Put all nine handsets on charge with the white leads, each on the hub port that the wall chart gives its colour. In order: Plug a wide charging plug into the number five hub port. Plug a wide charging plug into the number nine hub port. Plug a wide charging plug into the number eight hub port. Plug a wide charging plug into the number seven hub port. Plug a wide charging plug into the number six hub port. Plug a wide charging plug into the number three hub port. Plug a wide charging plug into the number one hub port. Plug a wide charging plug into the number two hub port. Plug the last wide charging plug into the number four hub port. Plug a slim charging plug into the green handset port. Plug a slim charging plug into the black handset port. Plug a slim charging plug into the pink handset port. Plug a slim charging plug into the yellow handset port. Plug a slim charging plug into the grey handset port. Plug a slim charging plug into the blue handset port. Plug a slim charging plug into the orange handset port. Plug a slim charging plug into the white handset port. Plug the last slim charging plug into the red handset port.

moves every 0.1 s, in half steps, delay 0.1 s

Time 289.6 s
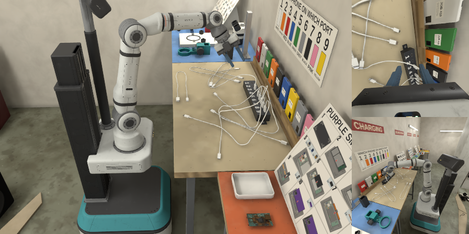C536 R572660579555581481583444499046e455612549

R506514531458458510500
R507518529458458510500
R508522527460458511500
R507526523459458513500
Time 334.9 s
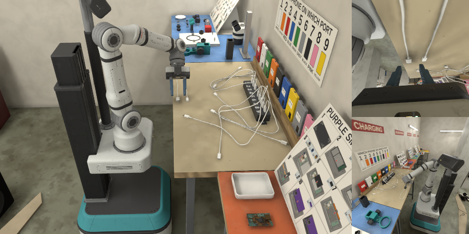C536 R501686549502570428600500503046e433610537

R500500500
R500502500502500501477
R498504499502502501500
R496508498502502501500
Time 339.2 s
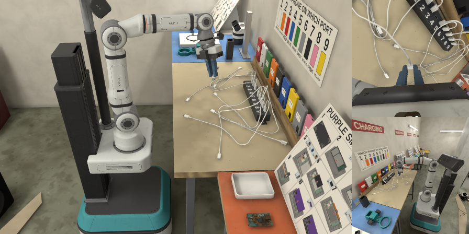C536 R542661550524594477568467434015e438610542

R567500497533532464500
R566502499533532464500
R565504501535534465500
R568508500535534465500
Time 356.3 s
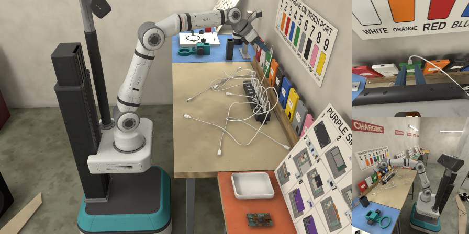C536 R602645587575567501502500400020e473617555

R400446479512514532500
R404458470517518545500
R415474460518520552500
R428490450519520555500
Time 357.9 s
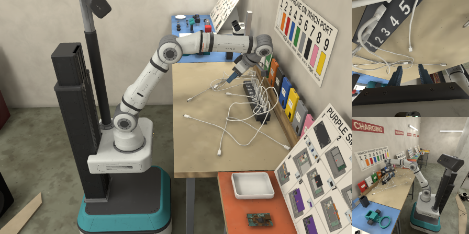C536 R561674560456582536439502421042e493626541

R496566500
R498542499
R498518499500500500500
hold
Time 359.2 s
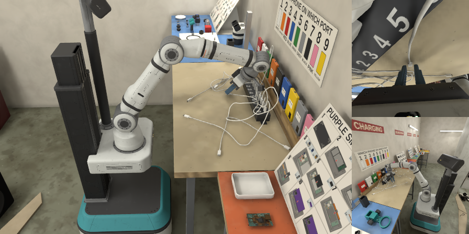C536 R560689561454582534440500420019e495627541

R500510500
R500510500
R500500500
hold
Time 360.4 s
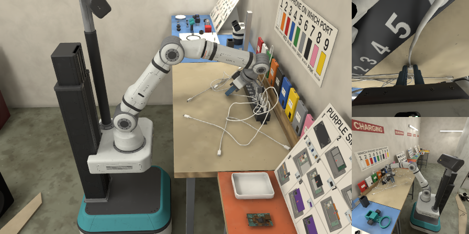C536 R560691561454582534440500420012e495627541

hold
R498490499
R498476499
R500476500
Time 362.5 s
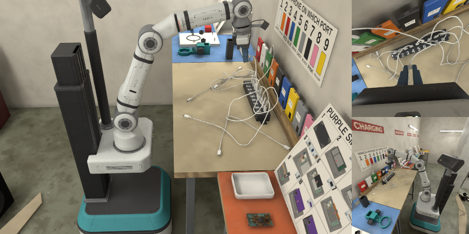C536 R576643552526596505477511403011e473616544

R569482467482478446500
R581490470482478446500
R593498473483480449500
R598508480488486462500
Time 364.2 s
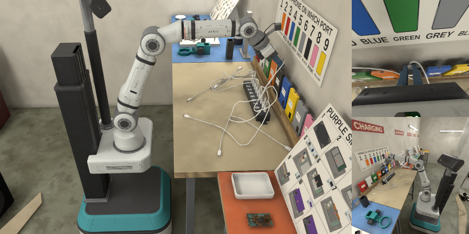C536 R610646543571570501502500400011e476617542

R499512502
R500512500
R500510500
R498514499
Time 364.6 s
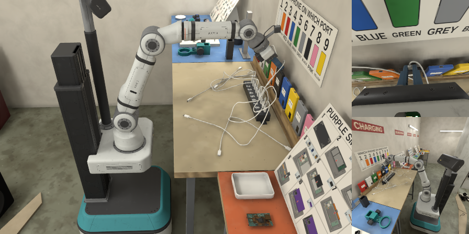C536 R610648544572570501502500400011e476617542

R500516500
R500516500
R502516501
hold
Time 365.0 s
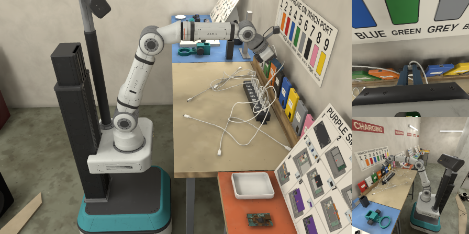C536 R610649544573569501502500400011e475617542

hold
hold
hold
R502516501
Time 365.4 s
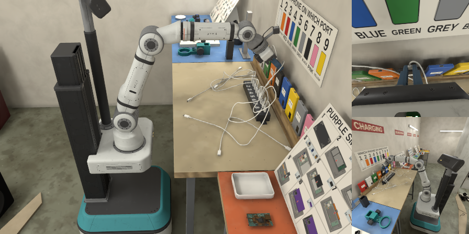C536 R610649544573569501502500400011e475617542

R502520501
R502524501
R502528501
R503530499
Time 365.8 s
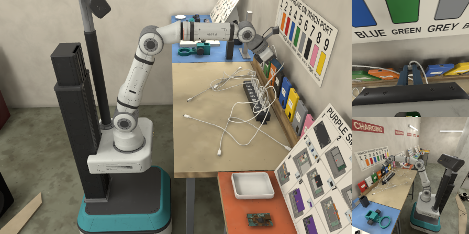C536 R610649544573568501502500400011e475617542

R500532500
R502502501499500502500
hold
hold
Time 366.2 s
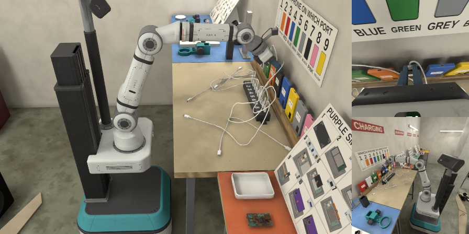C536 R610650544574567501502500400011e474616542

R500502500
hold
hold
R500502500500500500510
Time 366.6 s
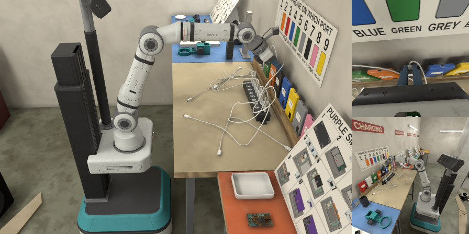C536 R610650544573568501502499400011e475617542

R500502500500500500509
hold
hold
R498496499
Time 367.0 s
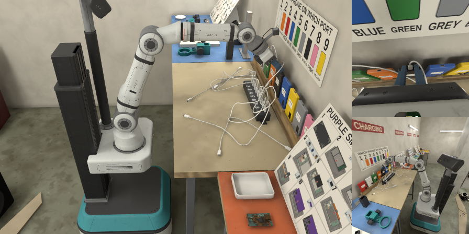C536 R610650544573568501502499400020e475617542

R483484499
R461468498
R436448491496496500500
R420438478489488506522
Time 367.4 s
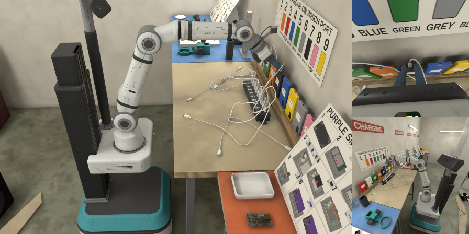C536 R606647543573568501502499400020e471615542

R424440453480476511500
R440454434469468515500
R465472425463462519500
R484482427461460520500
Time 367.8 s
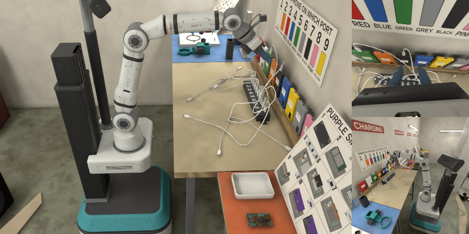C536 R591635534569573502518485403041e461612540

R499494428461460520500
R503498429461460520500
R504500432461460518500
R509502432461460518500
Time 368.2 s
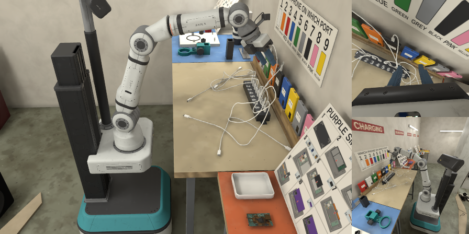C536 R590633519558581498548464420042e469615536

R510504432461460518500
R512508433461460518500
R512508433461460518500
R514510434461462518500
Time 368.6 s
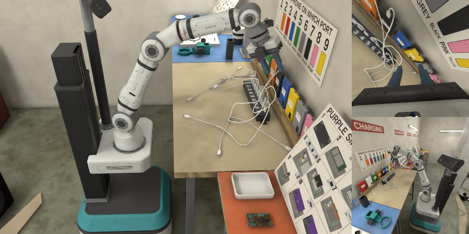C536 R592634503548587489576452456042e483621530

R516514435461462518500
R515514437460460517500
R515518437460460517500
R514522438461460518500
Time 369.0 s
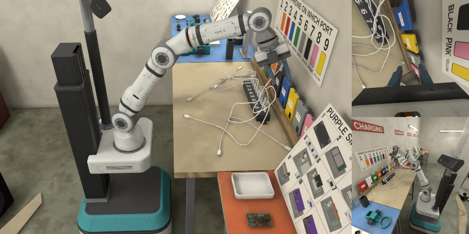C536 R595636491543588478588454489042e490625527

R516524439461460518500
R515528441461460518500
R515536446461460518500
R515546447462460516500
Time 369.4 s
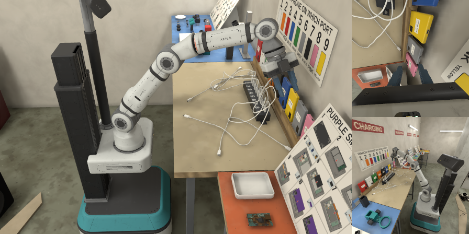C536 R599641478540585465591469528042e494628524

R516562448462460516500
R515578452464462517500
R513588462473472512500
R507586475482482507500
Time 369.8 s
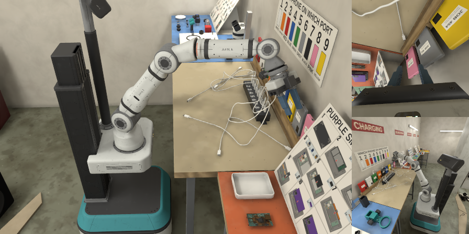C536 R603657466542578453579495561042e491627523

R504570486490490502500
R502552495
R500526500500500500500
R499508502
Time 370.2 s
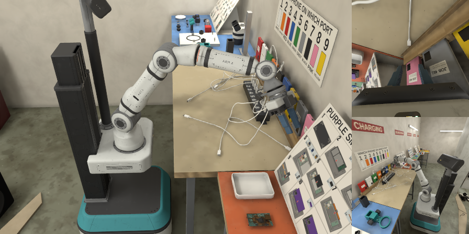C536 R604670463544575451575500566042e491627523

hold
hold
R499500502500502500479
R500500504
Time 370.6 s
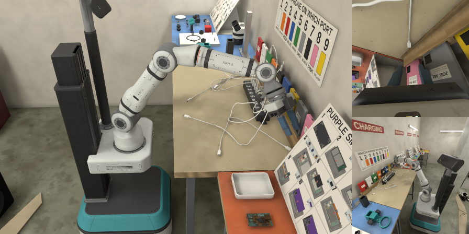C536 R604671463543576451575500566042e491627523

R500500504500502500500
hold
hold
hold
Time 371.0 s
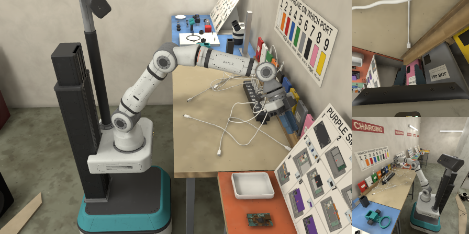C536 R604671464543576450576500565021e491627523

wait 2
R498526499
R499554497
R499568497
R498560499
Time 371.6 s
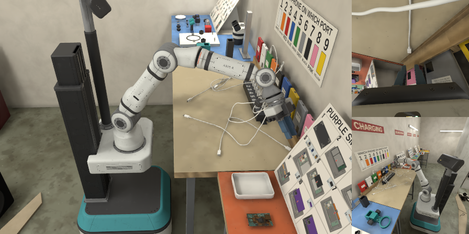C536 R604680463542576450576500565021e491627523

R497536501
hold
R500500500
hold
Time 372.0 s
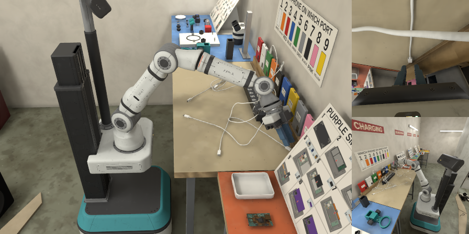C536 R603685463543575450576500565021e492627523

hold
R502500501500492500500
R502500501498486499500
R502498501498490499500
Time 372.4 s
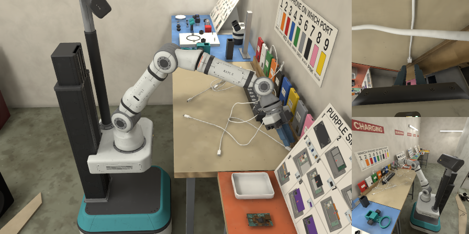C536 R604685463544575452574500568021e492627523

R502498501500496500500
hold
hold
hold
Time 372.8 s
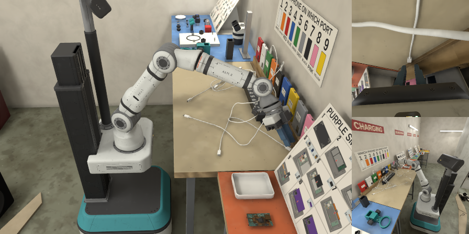C536 R604685463546575453571500570021e491627522

R500504500
R498510499500498500500
R498512499
R497510501
R499512502
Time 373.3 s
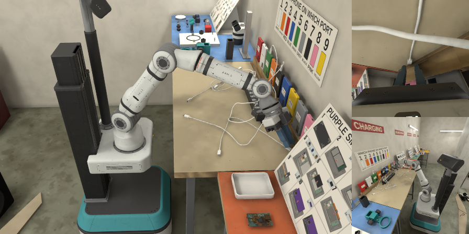C536 R604687463546575453571500571021e491627522

R500512500
R500512500502500501500
R500500500500500500500
hold
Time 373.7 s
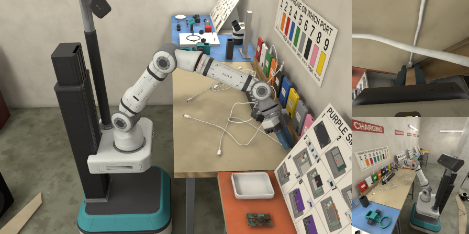C536 R604689463546575453571500571021e491627522

hold
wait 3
R500498500500500500479
hold
R500500500
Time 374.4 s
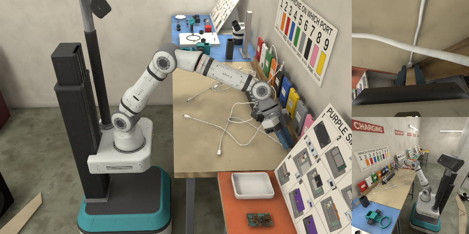C536 R604689463546575453571500571016e491627522

hold
hold
R500492500
R500478500
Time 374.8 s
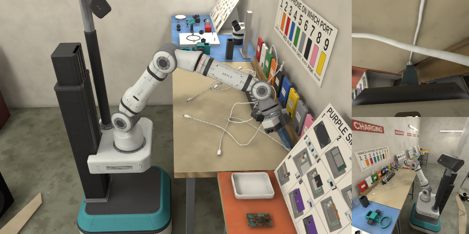C536 R604689463546575453571500571000e491627522

R500474500
hold
hold
R500500500502500501522
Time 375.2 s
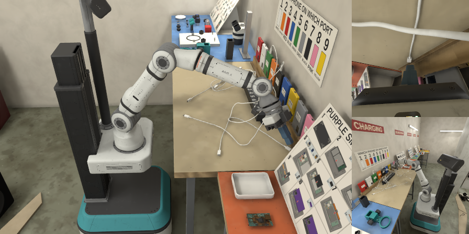C536 R604685463546575453571500571000e490627522

R495498498
R491500496500500500500
hold
R498500499
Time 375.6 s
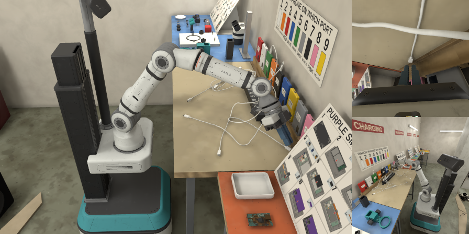C536 R603685463546576454571500571011e490626522

hold
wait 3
R500500500498502499496
R501504503495506496500
R500506504492508492500
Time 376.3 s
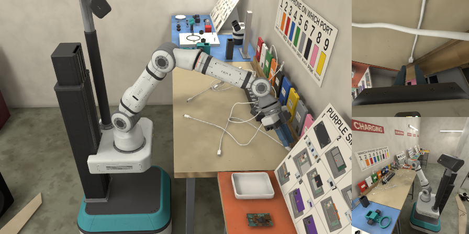C536 R603685463546575453571500570022e490626522

R500508504491510491500
R499508502492510494500
R499508502494508495500
R499508502495504496500
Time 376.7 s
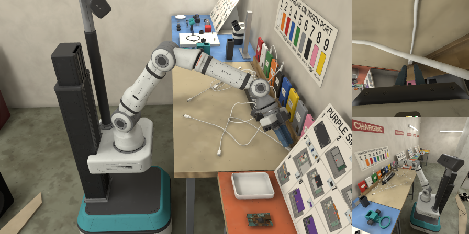C536 R603687463546570445576501565018e490626525

R501508503
R500512500
R500512500
R500510500
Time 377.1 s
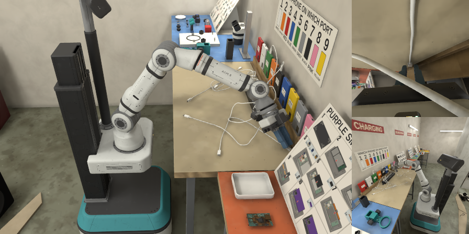C536 R603689464547568444577500564018e490626525

R500510500
R500500500
hold
hold
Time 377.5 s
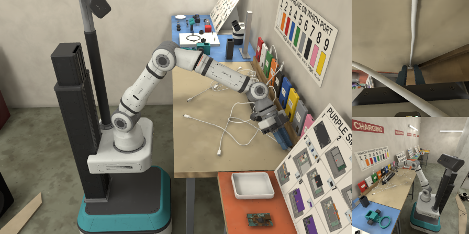C536 R603690464547568444577500564018e490626525

hold
hold
hold
R500498500500500500482
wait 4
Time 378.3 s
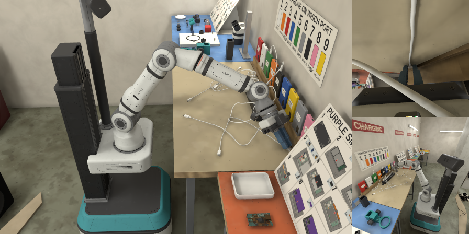C536 R603690464547568444577500564012e490626525

hold
R500498500
R500486500
R500474500
R498478499
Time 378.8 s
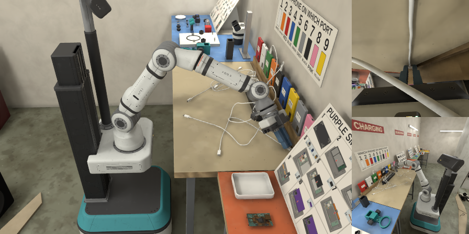C536 R603689464547568444577500564011e490626525

hold
hold
hold
R500502500
Re503492499
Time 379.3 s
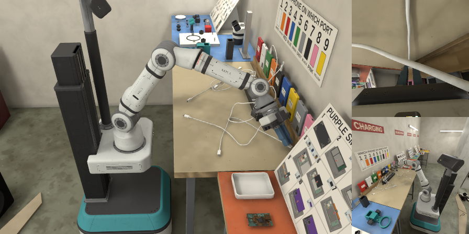C536 R603686464547568444577500564011e489625525

Re505482498
Re505474498
R500500500e507474499
Re505478498
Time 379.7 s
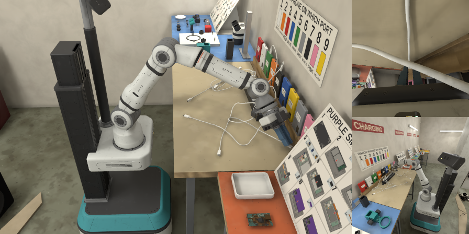C536 R603686464546568444577501564011e490622525

hold
hold
hold
hold
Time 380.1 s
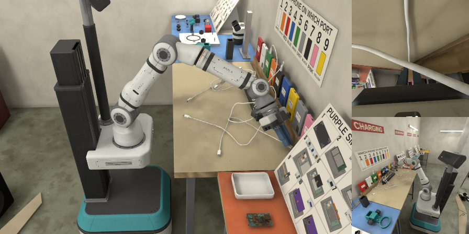C536 R603686464547568444577500564011e491619524

hold
R488482508503502499500
R476464514505506498500
R469448517517516492500
R471446516530530487500
